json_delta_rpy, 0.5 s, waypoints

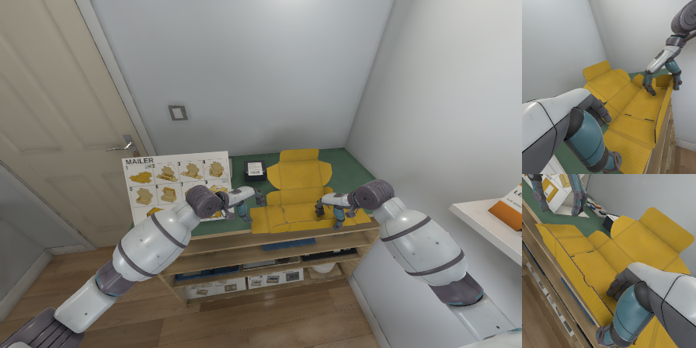R 560 -385 906, -7 -2 -100, 94 34 -7, 66, tips 21 15 153, 30 101 155, 6 101 154. L 624 -75 955, 2 -38 -93, -71 64 -27, 65, tips 21 -16 153, 30 -100 155, 6 -103 154. Base. Camera 150 -15 1530, 77 -14 -62, -18 -98 0

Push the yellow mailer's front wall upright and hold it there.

{"right": {"position": {"x": -0.8, "y": -0.4, "z": -5.2}, "rotation": {"roll": -0.2, "pitch": 0.7, "yaw": -0.6}, "grip": 0.57, "thumb": {"thumb_x": 0.0, "thumb_y": -2.3, "thumb_z": 0.9}, "index": {"index_x": 0.1, "index_y": 1.9, "index_z": -0.8}, "middle": {"middle_x": 0.0, "middle_y": -0.2, "middle_z": 0.0}}, "left": {"position": {"x": 23.4, "y": -21.4, "z": 4.5}, "rotation": {"roll": -8.6, "pitch": 9.8, "yaw": 25.2}, "grip": 0.44, "thumb": {"thumb_x": 1.0, "thumb_y": -8.5, "thumb_z": 0.0}, "index": {"index_x": 0.0, "index_y": 8.4, "index_z": 0.0}, "middle": {"middle_x": 0.0, "middle_y": 6.6, "middle_z": 0.0}}, "base": {"forward": -0.1, "left": -0.3, "turn_left": 0.0}}
